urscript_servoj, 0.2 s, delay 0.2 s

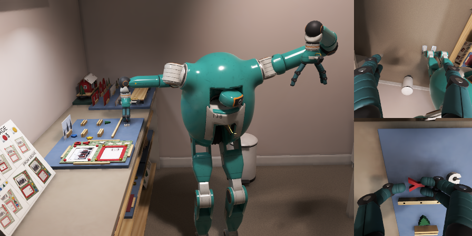R joints -57 -5 76 114 -108 94 108, -249 -499 23, 2 0 -100, 99 -13 2, 27, tips 0 -22 129, 12 22 131, -12 21 131. L joints -53 107 107 123 -55 109 -41, 268 348 335, 0 0 -100, 0 -100 0, 126, tips 0 75 145, 12 -74 147, -12 -74 147. Torso joints 445. Base. Camera 1666 -434 745, -93 11 -35, 13 99 -3
servoj([-0.9985, -0.0886, 1.3263, 1.9886, -1.8870, 1.6415, 1.8853]) # right
rq_move(201) # right
set_thumb([0.000, -0.022, 0.129]) # right
set_index([0.012, 0.022, 0.131]) # right
set_middle([-0.012, 0.021, 0.131]) # right
servoj([-0.9296, 1.8626, 1.8762, 2.1520, -0.9570, 1.8980, -0.7081]) # left
rq_move(0) # left
set_thumb([0.000, 0.075, 0.145]) # left
set_index([0.012, -0.074, 0.147]) # left
set_middle([-0.012, -0.074, 0.147]) # left
set_torso([0.445])
set_base([0.000, 0.000, 0.0000])

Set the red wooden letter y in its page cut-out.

rq_move(224) # right
set_thumb([0.000, -0.018, 0.129]) # right
set_index([0.012, 0.014, 0.131]) # right
set_middle([-0.012, 0.013, 0.131]) # right
set_base([0.000, 0.000, -0.0002])
